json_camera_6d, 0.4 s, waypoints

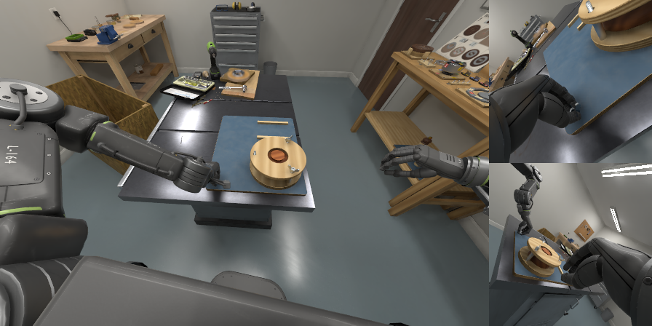R 368 17 419, -47 26 84, -66 -74 -14, 5, tips 13 31 104, 17 48 105, 3 49 105, -11 49 103, -23 51 92. L -103 64 582, 0 63 78, -9 77 -63, 6, tips 13 -27 105, 18 -45 105, 3 -47 105, -11 -43 102, -23 -44 92. Base. Camera 517, 0 -63 -78
{"right": {"position": [0.368, 0.017, 0.419], "rotation": [-0.584, 0.624, -0.519, -0.660, -0.737, -0.143], "gripper": 0.005, "thumb": [0.013, 0.031, 0.104], "index": [0.017, 0.048, 0.105], "middle": [0.003, 0.049, 0.105], "ring": [-0.011, 0.049, 0.103], "little": [-0.023, 0.051, 0.092]}, "left": {"position": [-0.103, 0.064, 0.582], "rotation": [0.996, 0.069, -0.053, -0.087, 0.774, -0.628], "gripper": 0.006, "thumb": [0.013, -0.027, 0.105], "index": [0.018, -0.045, 0.105], "middle": [0.003, -0.047, 0.105], "ring": [-0.011, -0.043, 0.102], "little": [-0.023, -0.044, 0.092]}, "base": [0.000, 0.000, 0.000]}

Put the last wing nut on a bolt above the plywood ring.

{"right": {"position": [0.367, 0.016, 0.419], "rotation": [-0.584, 0.624, -0.518, -0.661, -0.737, -0.143], "gripper": 0.005, "thumb": [0.013, 0.030, 0.104], "index": [0.017, 0.048, 0.105], "middle": [0.004, 0.049, 0.105], "ring": [-0.011, 0.049, 0.103], "little": [-0.023, 0.051, 0.092]}, "left": {"position": [-0.092, -0.007, 0.530], "rotation": [0.999, 0.034, -0.023, -0.041, 0.777, -0.628], "gripper": 0.000, "thumb": [0.012, -0.036, 0.102], "index": [0.017, -0.041, 0.103], "middle": [0.004, -0.043, 0.103], "ring": [-0.010, -0.042, 0.102], "little": [-0.023, -0.044, 0.092]}, "base": [0.000, 0.000, 0.000]}
